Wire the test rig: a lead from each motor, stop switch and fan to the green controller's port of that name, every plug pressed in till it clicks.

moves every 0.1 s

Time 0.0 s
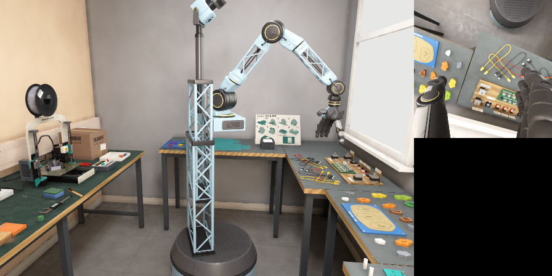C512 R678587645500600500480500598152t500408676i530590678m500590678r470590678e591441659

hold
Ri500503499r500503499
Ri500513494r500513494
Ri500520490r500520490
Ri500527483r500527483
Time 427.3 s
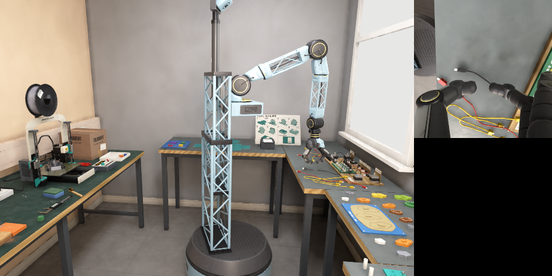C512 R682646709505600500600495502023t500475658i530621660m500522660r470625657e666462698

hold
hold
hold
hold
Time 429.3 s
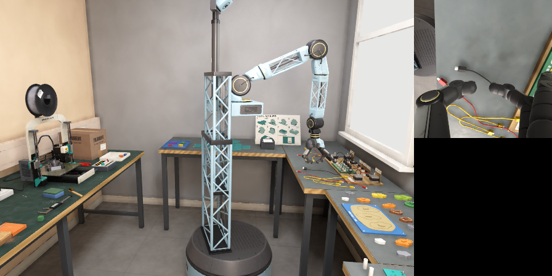C512 R682646709505600500600495502023t500475658i530621660m500522660r470625657e666462698

hold
hold
hold
hold
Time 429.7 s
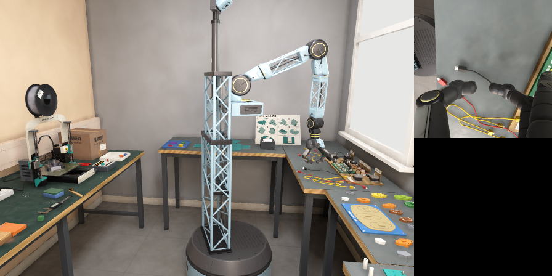C512 R682646709505600500600495502023t500475658i530621660m500522660r470625657e666462698

hold
hold
hold
hold
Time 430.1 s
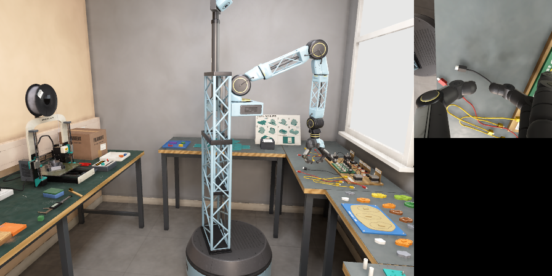C512 R682646709505600500600495502023t500475658i530621660m500522660r470625657e666462698

hold
hold
hold
hold
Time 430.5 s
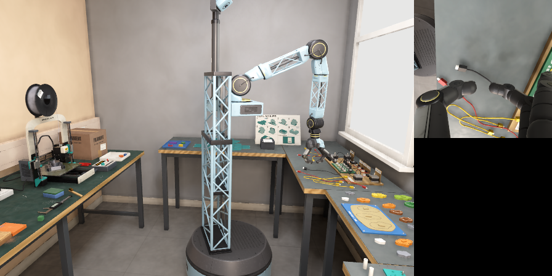C512 R682646709505600500600495502023t500475658i530621660m500522660r470625657e666462698

hold
hold
hold
hold
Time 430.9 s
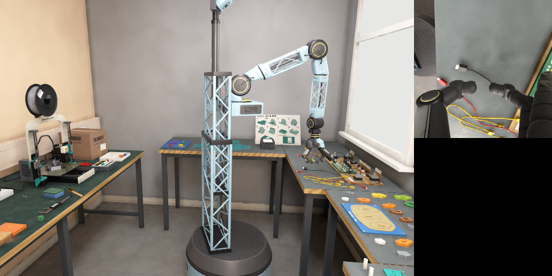C512 R682646709505600500600495502023t500475658i530621660m500522660r470625657e666462698

hold
hold
hold
hold
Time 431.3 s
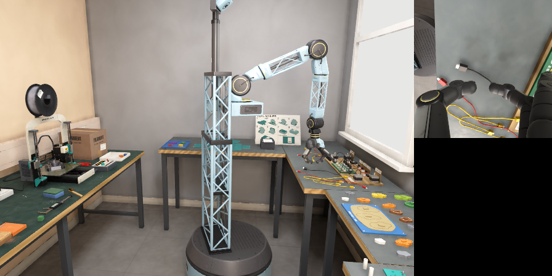C512 R682646709505600500600495502023t500475658i530621660m500522660r470625657e666462698

hold
hold
hold
hold
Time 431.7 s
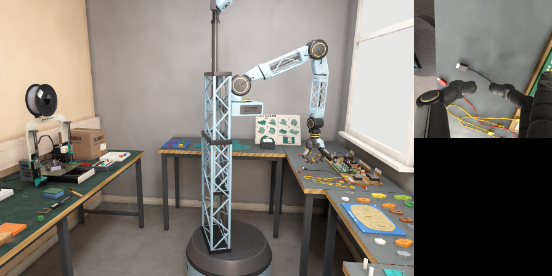C512 R682646709505600500600495502023t500475658i530621660m500522660r470625657e666462698

hold
hold
hold
hold
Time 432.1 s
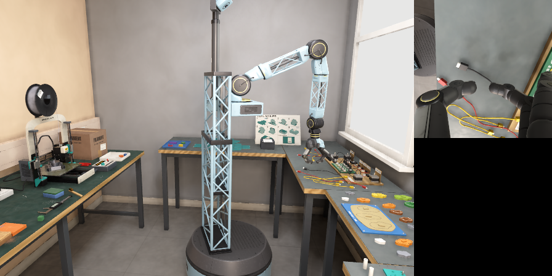C512 R682646709505600500600495502023t500475658i530621660m500522660r470625657e666462698

hold
hold
hold
hold
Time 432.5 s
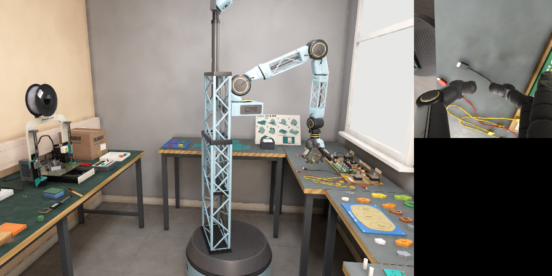C512 R682646709505600500600495502023t500475658i530621660m500522660r470625657e666462698

hold
hold
hold
hold
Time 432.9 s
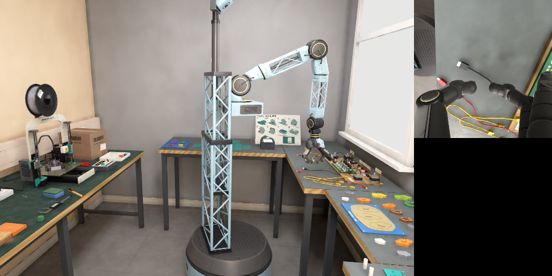C512 R682646709505600500600495502023t500475658i530621660m500522660r470625657e666462698

hold
hold
R498498500503507499500t500501500i500504497m500499501
R497496500506515498500m500499500e492502451
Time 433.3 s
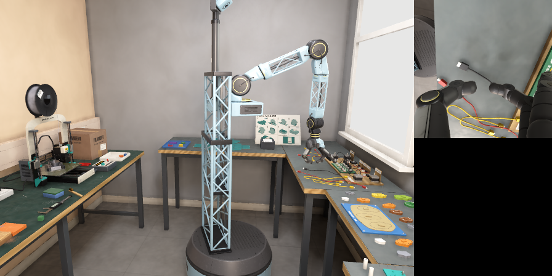C512 R682646710506600501600494498023t500475658i530622660m500522660r470625657e666462694

R497495498509521498500t500503498i500501499m500495498r500497503e489503442
R497494499511524499500t500503500i500501499m500498500r500501500e486505440
R497494501513527500500t500502499i500499501m500496499r500499501e483507438
R497494500514529502500t500499501i500500499m500501501r500501500e480510438
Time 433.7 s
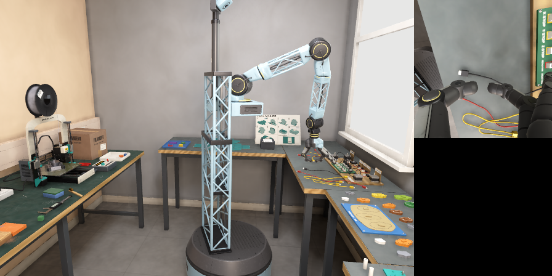C512 R681643710510599513593496463017t500478657i530624658m500519659r470624657e661464670

R497494499513531505500t500500501i500501499e481509450
R496494500513531508500m500501501e486504468
R496496503512529510500t500501500
R497497502510526511500r500501499
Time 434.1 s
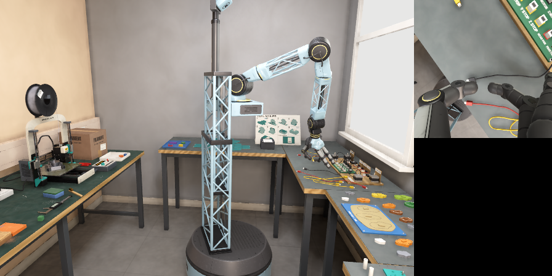C512 R679641710508596526566515426018t500478658i530625656m500520660r470624658e656465658

R498497502507522512500e515485550
R498497502505518511500
R497498503503516512500
R497499502502517514500e515495558
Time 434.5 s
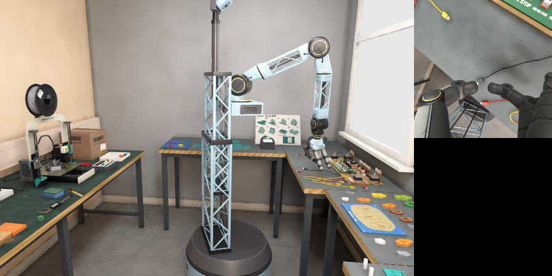C512 R677640711500594533537531413018t500478658i530625657m500519660r470623658e661460678

R498498503501517515500
R496500503499515516500e511504550
R497500502498514517500
R497500503498513518500
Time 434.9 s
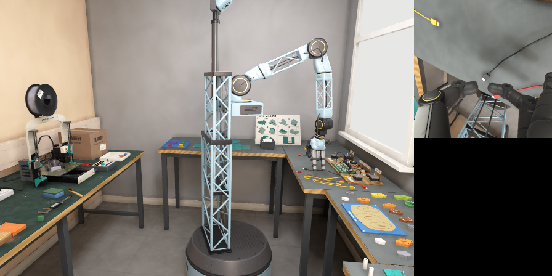C512 R675640712486593534507536407018t500478658i530625657m500519660r470623658e666461699

R498500504496513519500
R496501504494513521500
R496501504492512524500
R496502505490511527500
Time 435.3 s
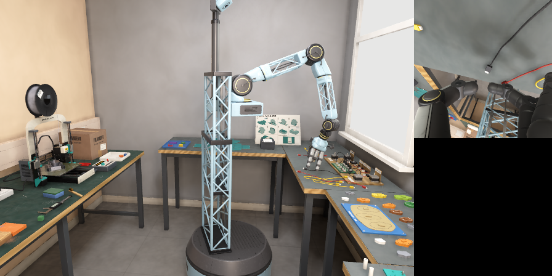C512 R673639713464588532479526406018t500478658i530625657m500519660r470623658e670470721

R496504506489509528500
R496507505488507529500e510551533
R497509503489505525500e509550521
R499512502492502518500
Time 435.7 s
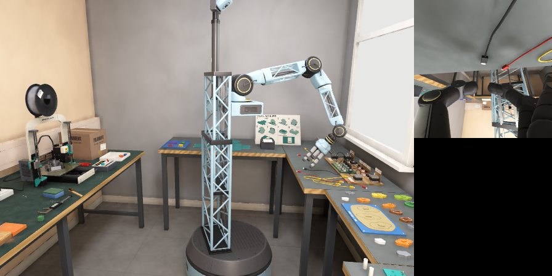C512 R672641715435572523463496407018t500478658i530625657m500519660r470623658e674489736

R499511501495501511500
hold
hold
hold
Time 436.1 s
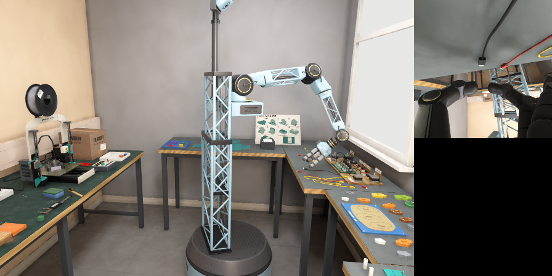C512 R671644715428567520463488408018t500478658i530625657m500519660r470623658e675497738

hold
R501510499499499500500
R502519499498498500500
R501523499498498500500
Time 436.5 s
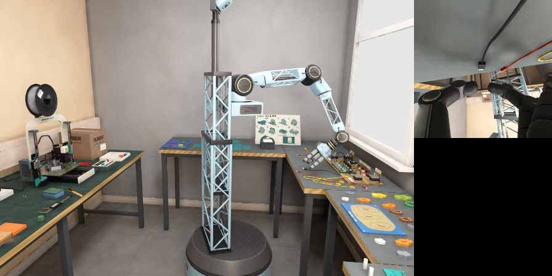C512 R671648715428567518464487407018t500478658i530625657m500519660r470623658e675501738

R501520499498499500500
R500512499
hold
R500500500
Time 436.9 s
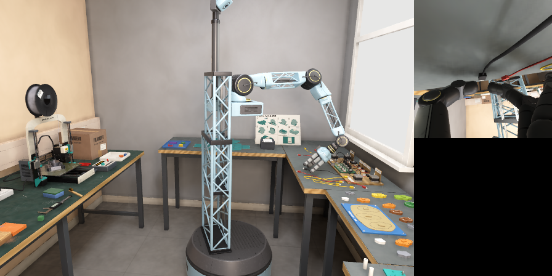C512 R672653714427567517465485407018t500478658i530625657m500519660r470623658e675507739

hold
R500502500
R500510499502502500500
R499517498504504500500
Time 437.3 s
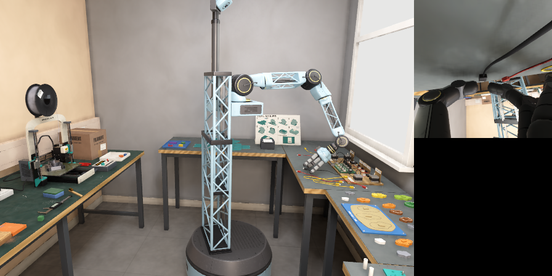C512 R672655714428567518464486408018t500478658i530625657m500519660r470623658e676508737

R499514497
hold
hold
hold
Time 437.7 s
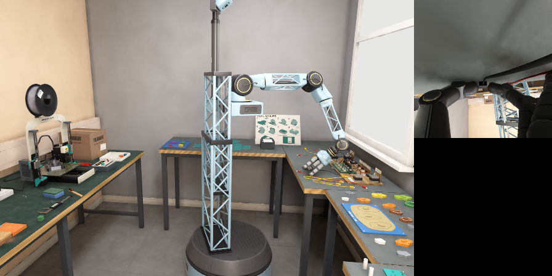C512 R672658714428566521462488408017t500479657i530625656m500519660r470623658e677511734

Ri500499501
R499502500t500499501
Rt500502501m500496500
Rt500504501m500495500
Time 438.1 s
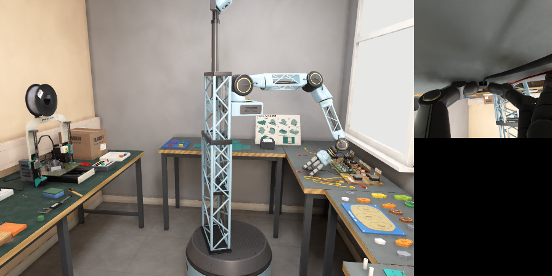C512 R672658714428566521462488408016t500479657i530626656m500519660r470623658e677511734

Rm500495500
R498501500501500500500t500504501m500495500
Rt500501499m500495497r500501499
Rt500501498i500496504m500494496r500499500
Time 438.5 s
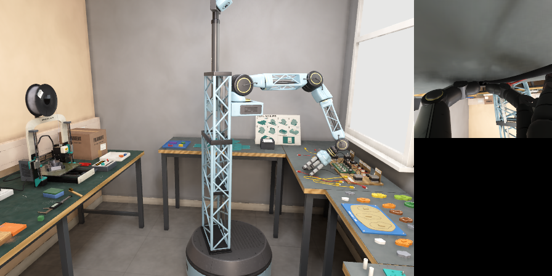C512 R672658714429567522461488408010t500482658i530626656m500515661r470623659e677510734

R499502500t500503498i500495505m500492496r500498502
Rt500505498r500498501
R499500500i500494505m500491496
R499496500r500500499
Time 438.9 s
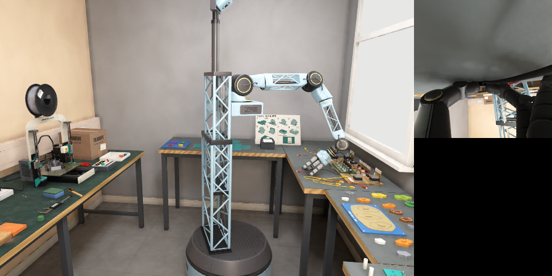C512 R672658714428567521462488408009t500482658i530624658m500515660r470617664e676511735

R499491500t500506497i500495505m500490495r500502498
R499485501
R500485500t500507496i500499500m500488494r500503497
Rt500508496i500497502m500488493r500502498
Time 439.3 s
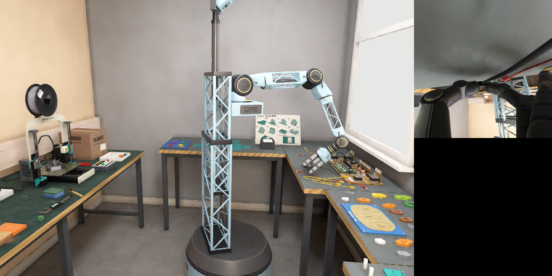C512 R671653714429567522462489408009t500482658i530617663m500514661r470613667e676506735

R500498500i500492505m500487493r500501500
Rt500509495i500492505m500486492r500499500
Ri500492505r500499501
R501490499499499498500i500492505m500485492r500495503
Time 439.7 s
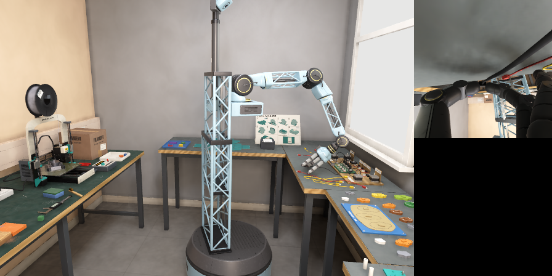C512 R671652714428566522462489408009t500482658i530609668m500514661r470611668e676505735

R503474498497499494500i500492505r500493505
R508461495494498488500t500510494i500492505m500484491r500495503
R515458490491496483500i500492504r500497502
R521460488489494480500t500511494m500483490r500500499e476440530
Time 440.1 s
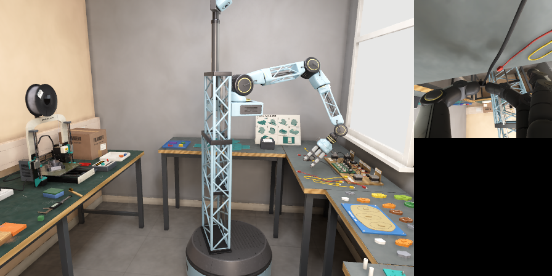C512 R675639711440579514463488408009t500482658i530599674m500514661r470605672e671485741

R530467482487493476500t500512493i500496502m500481489r500499500
R538475476485492472500t500513493i500499500m500480488
R543484474484492471500t500513492i500501499r500496502e478469527
R542492474485492472500t500514492i500503498m500479487e483481522
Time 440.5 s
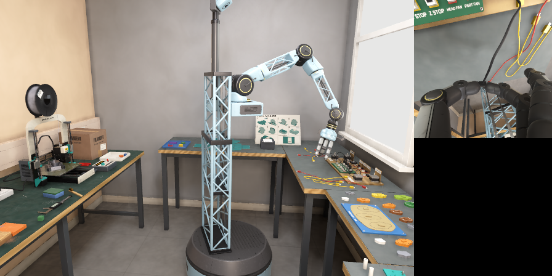C512 R691628702474596492467484407009t500482658i530596675m500514661r470603672e661466751

R540497475487493474500i500504498m500478486r500498501
R537499475488494476500t500515491i500504498
R536499475490494478500m500477485
R534500478491494480500
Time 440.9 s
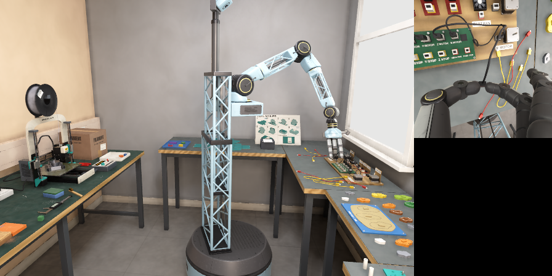C512 R709627691509597476470480407009t500482658i530600673m500514661r470601673e660460748

R532501479493495482500t500516490m500475484r500499500
R530501479495495484500i500499501m500475483e510493443
R532500479496495484500e510499446
R540501476497495482500t500517489i500498501m500473482r500499501e511506448
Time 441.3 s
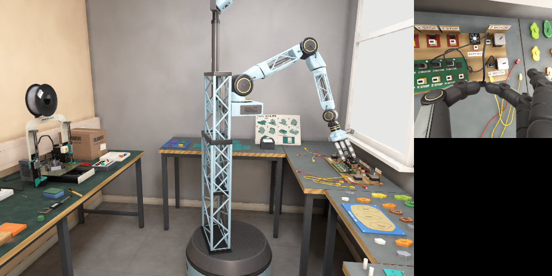C512 R723627682534589470472479406009t500482658i530600674m500514661r470600674e663458728

R547502471498494481500e513515447
R551505467500493483500t500518488i500498501m500472481r500498501e512520441
R551507467502494485500e510523435
R544518471503495487500t500519487i500498501m500471479r500497501
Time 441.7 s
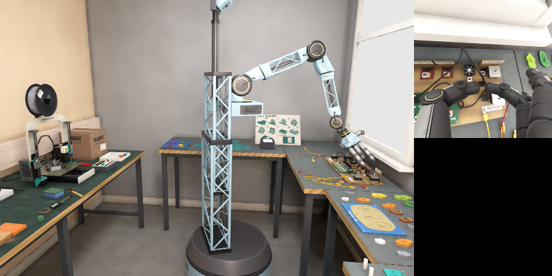C512 R744628670556578473476484404009t500482658i530598675m500514661r470598675e668465706

R536531476503495490500
R522537486502497494500i500497501r500498501
R509533494
R500521500501499498500
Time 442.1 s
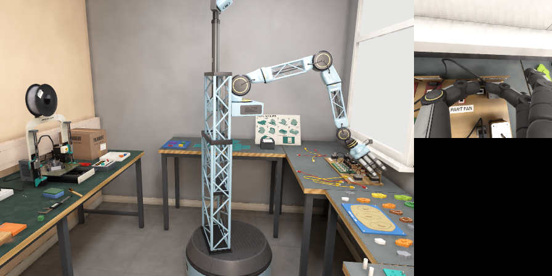C512 R755641663564574477479489403009t500482658i530595676m500514661r470596676e673481691

R499509501t500519488i500499501m500471480r500498501
Rt500517489i500499501m500474482
R500501500t500514491i500496502m500479486r500496502
Rt500510494i500495502m500484491r500495502
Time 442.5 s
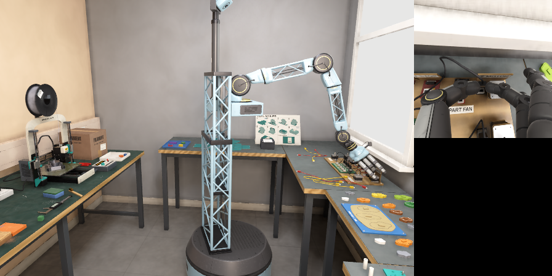C512 R754644664565573478479490403009t500482659i530594677m500514661r470594677e673483689

Ri500498501m500485491r500498501
R498502500i500501500r500501499
R494509501500500501500
R492512501500501501500
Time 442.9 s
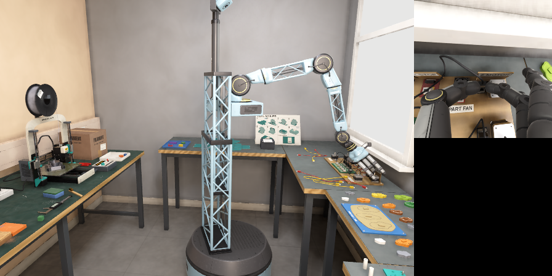C512 R753645664564574478479490403009t500482659i530593677m500514661r470592677e673484689

R495508501i500501499r500502499
hold
R500500500
hold
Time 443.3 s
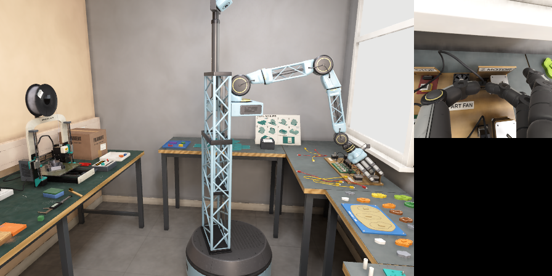C512 R752647664564574478478490403009t500482659i530593677m500514661r470594676e674486690

hold
hold
hold
R500501499
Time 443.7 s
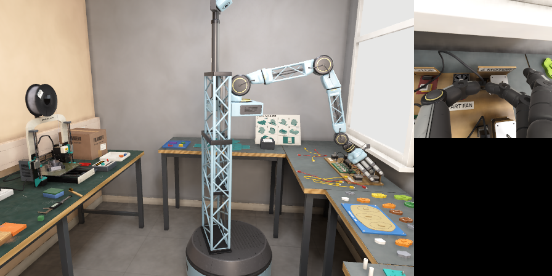C512 R752647664564574478478490403009t500482658i530594676m500514661r470594676e674486690

R500502500
R499503500
R499504500i500501500m500484491
Rt500512492m500481488
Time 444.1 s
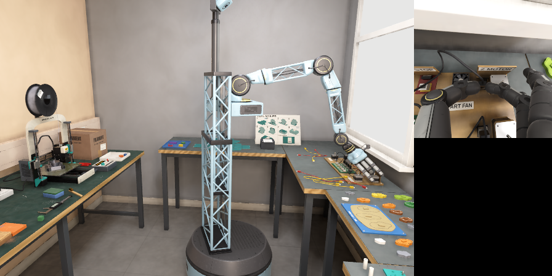C512 R752648664564574478478490403009t500482658i530594676m500515661r470594676e674486689

Rt500514491m500478486
Rt500516490m500475484
Rt500517489m500473481
R500502500500499501500t500519488m500470479
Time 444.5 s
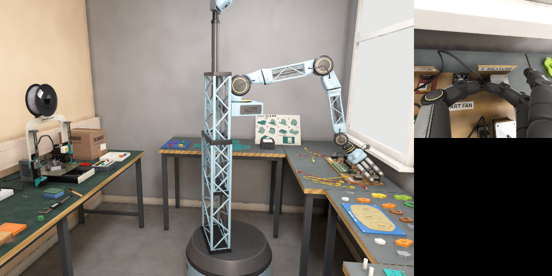C512 R752648664564574478479490403009t500482658i530595676m500515661r470594676e674486689

R500502500500498501500
R500502500500498500500t500519487
R499503499500498500500
R499504500
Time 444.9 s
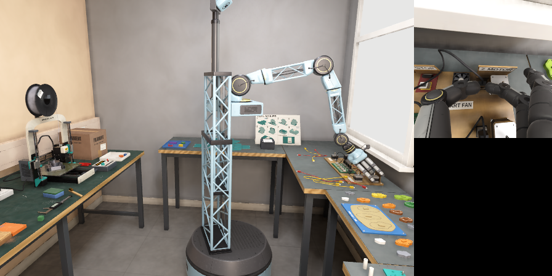C512 R752648664564574480481489402009t500482659i530595676m500514661r470594676e673486688

hold
R500504500
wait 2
R500503500
R500501500
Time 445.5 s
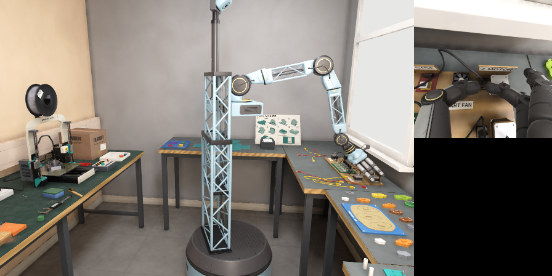C512 R752648664564574480481489402009t500482659i530595676m500514661r470594676e673486687

R500501501
hold
R500502500
hold
R500502499
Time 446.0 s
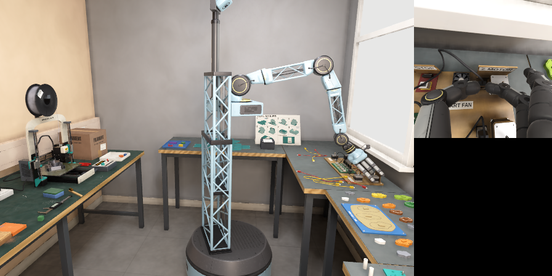C512 R752648664564574480481489402009t500482659i530595676m500514661r470594676e673486687

hold
R499503499
R499504499
hold
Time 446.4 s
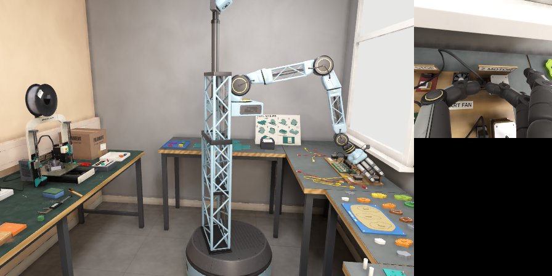C512 R752648664564574480481490402009t500482659i530595676m500514661r470594676e673486687

hold
R500502500
R500501500
R500501501
R500501501
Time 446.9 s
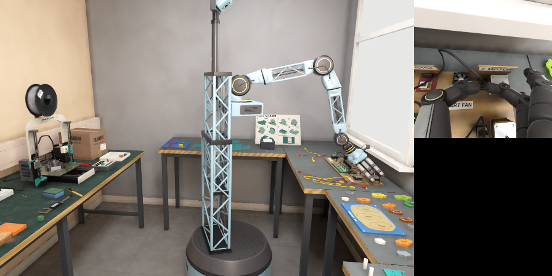C512 R752648664564574480481490402009t500482659i530595676m500514661r470594676e673486687

R500501502
hold
R500502501
hold
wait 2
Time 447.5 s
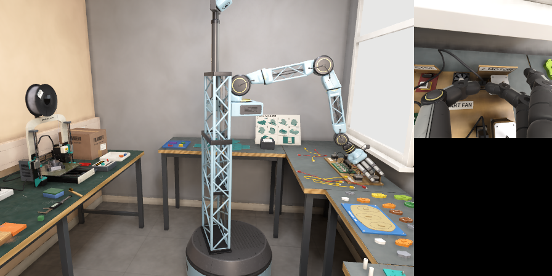C512 R752648664564574480481489402009t500482659i530595676m500514661r470594676e673486688

R500501502
hold
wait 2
R500502502
hold
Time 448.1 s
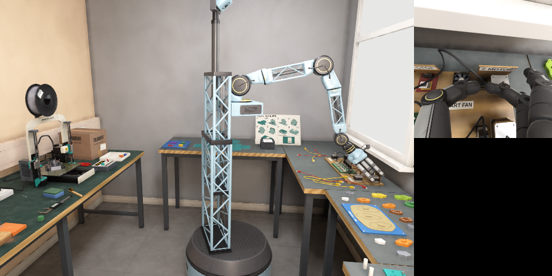C512 R752648664564574480481489402009t500482659i530595676m500514661r470594676e673486688

hold
R500502500502499500500
R500502499504498500500
R500502499504499504500
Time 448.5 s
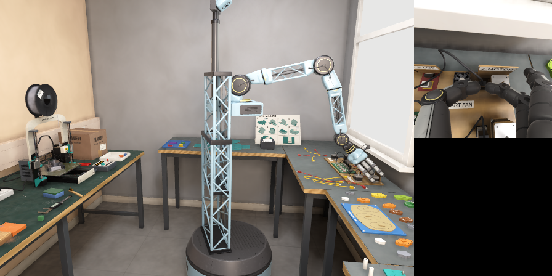C512 R752648664564575483483492402009t500482659i530595676m500514661r470594676e673486684

R501502499503500508500
R501502501502500510500
R501503501502499510500
R501504500501499507500
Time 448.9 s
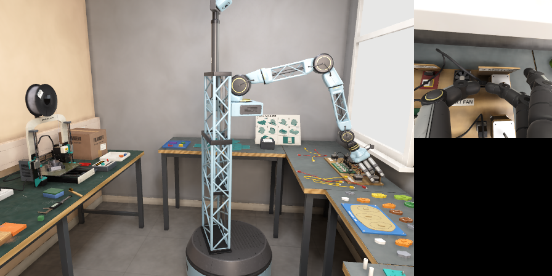C512 R752648664554583485484493402009t500482659i530595676m500514661r470594676e672483684

R501506500
hold
hold
hold
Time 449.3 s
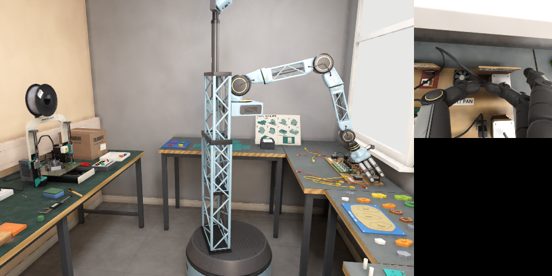C512 R752649664553583485484492402009t500482659i530595676m500514661r470594676e672484686

hold
R501491500501500501500
R498478501502500502500
R486464507505500504500
